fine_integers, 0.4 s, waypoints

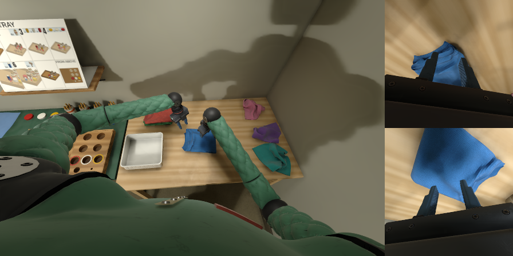R 614 54 890, 10 12 -99, -81 58 -1, 44. L 658 205 871, -9 -22 -97, 84 -54 5, 41. Base. Camera 132 20 1678, 53 12 -84, 23 -97 0
61438,5413,88997,-13733,26655,914,4364,65777,20466,87062,26144,14252,-2738,4131,0,0,0

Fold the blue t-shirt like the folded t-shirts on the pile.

66374,2157,88674,-19797,23714,2856,4364,66254,19350,87033,23440,19802,-3468,4431,11,-9,-4
